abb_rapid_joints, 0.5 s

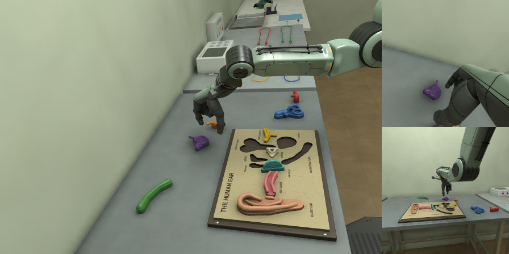R joints -9 20 76 -29 -71 52, 702 20 87, 2 0 -100, 77 -63 1, 46, tips 19 12 149, 20 101 150, 8 52 89, -13 49 80. Torso joints 830. Camera 548 853 583, 22 -84 -50, -97 -17 -14
MoveAbsJ [-9.2,20.0,76.3,-28.7,-71.3,52.0], vmax, fine, tool0;
g_MoveTo 45.7;
Set_thumb [19.3,11.7,148.7];
Set_index [19.6,100.7,150.2];
Set_middle [8.0,52.4,89.5];
Set_ring [-13.3,48.7,79.6];
Set_torso [829.6];

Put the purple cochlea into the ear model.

MoveAbsJ [-8.5,28.9,58.2,-33.6,-66.7,63.0], vmax, fine, tool0;
g_MoveTo 46.0;
Set_thumb [19.2,11.5,148.6];
Set_index [19.6,100.9,150.2];
Set_middle [8.0,52.0,89.1];
Set_ring [-13.3,48.5,79.1];
